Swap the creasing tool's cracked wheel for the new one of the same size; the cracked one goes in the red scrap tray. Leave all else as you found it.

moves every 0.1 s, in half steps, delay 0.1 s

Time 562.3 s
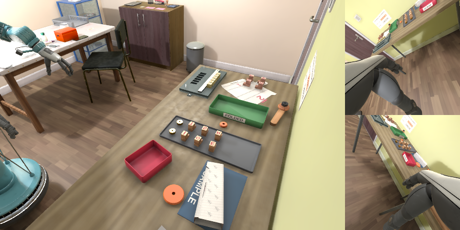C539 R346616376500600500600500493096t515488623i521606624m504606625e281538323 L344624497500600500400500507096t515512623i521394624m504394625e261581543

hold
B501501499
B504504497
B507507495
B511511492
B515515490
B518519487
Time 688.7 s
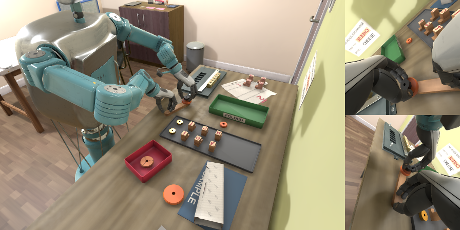C539 R486647443501600501590498544019t515530624i524563625m506565625e456579361 L511643462500600499405500531025t515474624i524433625m507433625e480608544

hold
Li499501500m500501500
L500502500500500500500t500491497i499503498m499503498
Ri501504500 Lt501484495i499506498m499506497
L502502501t502482494i499508497m499508496
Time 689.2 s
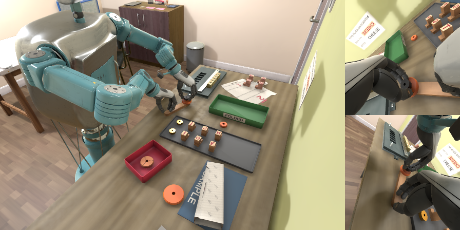C539 R486647443502600501590498544019t515530624i524563625m507564625e456579361 L511643463500600500403500525021t515471624i524435625m506436625e481609541

Rm500499500 L502502501500504500500t502483495i499509498m500509497
Ri500503501m500500501 L502502501500526500500t502483495i498510497
L502502501502556501500
R496516499 L502502501502586501500t501482494
Ri500503502 L500502500499604502500
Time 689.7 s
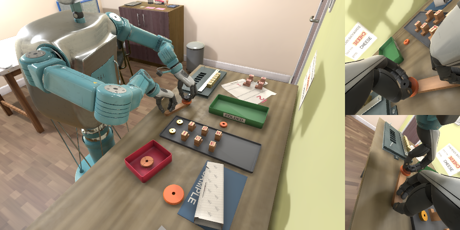C539 R486647443502600500590498544019t515530624i524564625m506564625e456579362 L511643463500600501413500550019t516471624i524436625m506437625e480607545

Rm500500501 L500502500499608502500e504450541
Rm500500501 L500502500499606502500e519434520
L502502501499600502500e525442499
L502502501498596499500
L502502501498600499500
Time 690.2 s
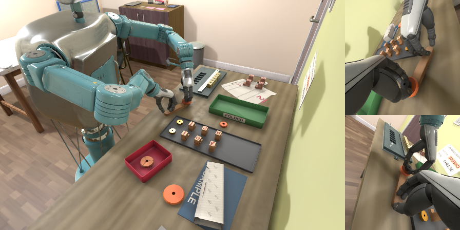C539 R486647444502600501590498544018t515530624i524563626m506563625e456579362 L511643463500600501488499599019t515470624i523436625m506437625e483594553

R497516497 L500502500500608500500
L500500500500614500500
L500500500500616500500
Ri501504501 L501500498500618500500
L501502498502618501500e527476385
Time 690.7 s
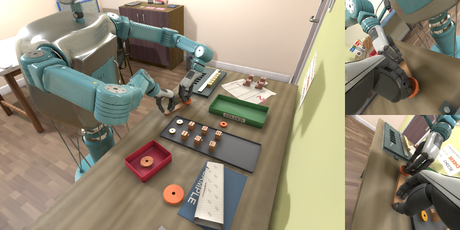C539 R486647444502600501590498544018t515530624i524563626m506563625e456579362 L511643463500600499576500565019t515470624i523436625m506437625e490594535

L501500498502610501500t501489497i499506498m500505498
Ri501505501 L500500500502592499500t500498500i500501500m500501500
L500500500501556498500t500501500i500499500m500499500e504478453
L502500501501498498500t500501500i500498500m500498500
L502502501501446498500t500501500i500498500m500497500e502498549
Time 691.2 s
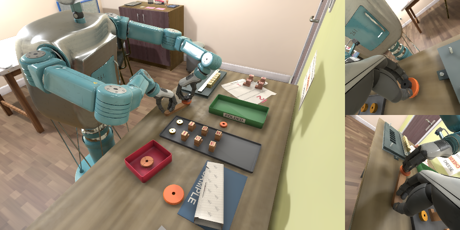C539 R486647443502600501590498544018t515530624i524563625m506563625e456579362 L511643462500600500600500496022t515473624i524435625m506436625e494588512

R497516497 L502504501500410500500t500501500i500497500m500497500
L502502501500390500500t500504500i500496500m500494500
Ri501505501 L500502500500382500500i500496500
L500500500500382500500
L502500501498382499500
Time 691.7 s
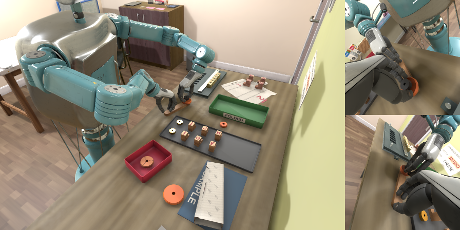C539 R486647443502600501590498544018t515530624i524563625m506563625e456579362 L511643463501600501568499574032t515476624i524430625m506429625e492591533

L502500501498386499500
L500502500498396501500
L498502499498404501500e473504548
L498502499498404499500e471534527
L501500498498402499500e469566505
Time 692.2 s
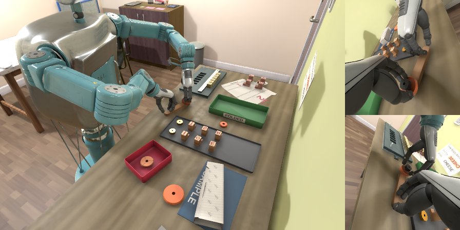C539 R486647443502600501590498544018t515530624i524563625m506564625e456579362 L511644463500600501480499598033t515477624i524429625m506429625e484592553

L502500499498396499500
L504500499500388500500
L504498499501394498500t500495500i500504500m500505500
L502500499501412498500
L500502500501440498500i500504500m500505500
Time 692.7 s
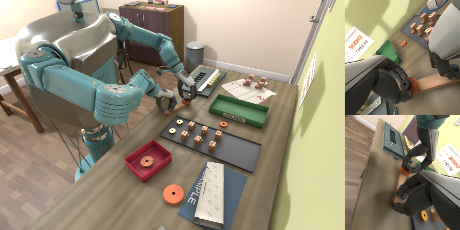C539 R486647443502600501590498544019t515530624i524563625m506564625e456579362 L511643463500600500410500543029t515475624i524431625m506431625e480605547

L502502501500470500500t500496500i500504500m500505500
Lt500499500i500504500
L502502501502500501500t500498500i500501500m500501500
Lt501490497i499503499m500503498
L500502500502506501500t502482495i499506498m500507497
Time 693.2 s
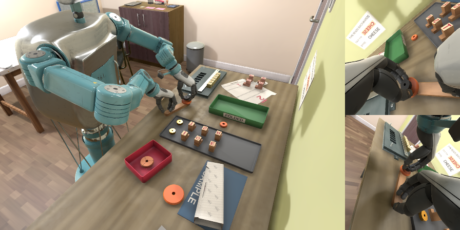C539 R486647443502600500590498544019t515530624i524563625m506564625e456579362 L511643463500600500403500524023t515473624i524435625m506435625e481609541

Ri500504501m499500500 L500502500500528500500t502480493i499508497m500508496
L502500499500554500500t502481494i499509497m500509497
L502500501500584500500i499510497
Rm501500500 L500502500499604502500
Rm501500500 L500502500499608502500e504448541
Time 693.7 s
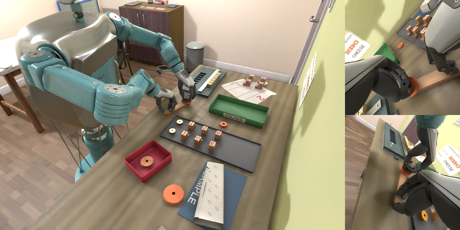C539 R486647444501600501590498544019t515530624i523564625m506563625e456579362 L511643463500600501424500565019t515470624i524435625m507436625e480605548

Ri501504501 L500502500499604502500e519434518
L502500501500600500500e525444499
L502500501498596499500
L501500498499596502500
Ri501503502m500500501 L500500500499604502500
